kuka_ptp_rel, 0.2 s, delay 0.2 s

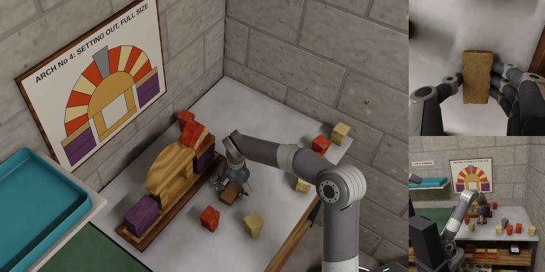R joints 26 31 41 96 -43 72 -28, 617 46 29, 0 0 -100, 86 51 1, 51, tips 0 -38 175, 30 36 178, 0 36 178, -30 36 178. Torso joints 563. Base. Camera -118 476 1376, 59 -25 -77, -40 -92 -1

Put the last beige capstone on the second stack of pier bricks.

PTP_REL {A1 0.01, A2 -0.09, A3 -0.03, A4 -0.13, A5 0.06, A6 0.22, A7 -0.22}
GRIP(35.3)
SET_torso({t1 17.6})
